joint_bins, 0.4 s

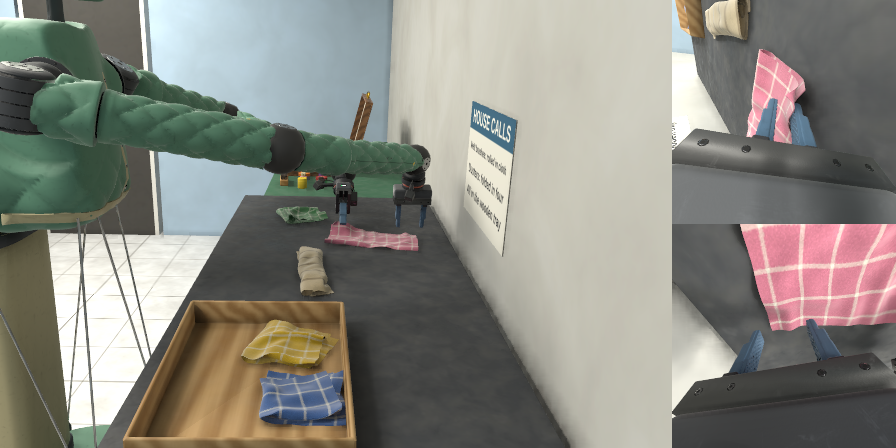R joints 78 -13 -90 34 89 -72 -45, 947 306 901, 0 21 -98, -100 -1 0, 61. L joints 57 63 -75 95 125 -56 10, 744 336 884, 0 -77 -64, -1 64 -77, 20. Torso joints 756. Base. Camera 720 -1458 1431, 0 96 -29, 100 1 2

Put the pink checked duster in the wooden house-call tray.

135 146 124 162 131 126 145 141 129 133 131 127 132 122 125 46 129 128 128 128
